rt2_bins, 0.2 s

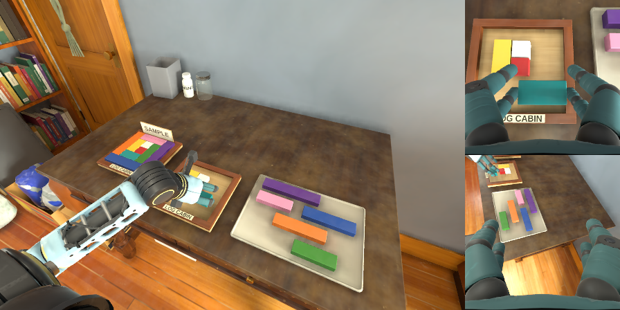R 535 -284 344, 32 73 -60, 94 -30 14, 112, tips 19 -66 131, 19 66 131, -19 66 131, -19 -66 131. L 453 297 78, 62 1 -78, 2 -100 0, 64, tips 19 40 131, 19 -40 131, -19 -41 131, -19 42 131. Base. Camera 128 36 582, 66 32 -67, 44 -90 0

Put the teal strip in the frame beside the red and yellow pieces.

0 128 128 128 128 128 128 0 128 128 128 128 128 128 128 128 128 128 128 128 128 128 128 128 128 128 107 128 128 128 128 128 128 128 128 128 128 128 128 129 134 128
